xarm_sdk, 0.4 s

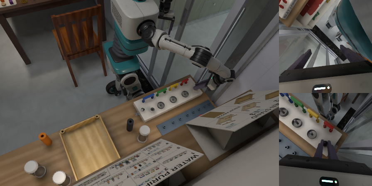R 334 -477 82, -27 40 -88, 83 56 1, 18. L 241 -39 228, 1 0 -100, -84 54 -1, 128. Base. Camera -419 -953 1164, 28 45 -85, 91 -41 9
right.set_servo_cartesian([334.4, -476.9, 82.3, 179.7, -28.9, 124.5])
right.set_gripper_position(117)
left.set_servo_cartesian([240.9, -38.6, 227.9, -179.6, 0.0, -122.4])
left.set_gripper_position(850)
base.move(0.0, 0.0, 0.0)

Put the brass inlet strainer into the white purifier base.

right.set_servo_cartesian([334.3, -476.9, 82.3, 179.2, -28.8, 124.7])
right.set_gripper_position(189)
left.set_servo_cartesian([241.2, -39.1, 228.0, -179.7, 0.0, -122.4])
base.move(-0.1, 0.0, 0.0)
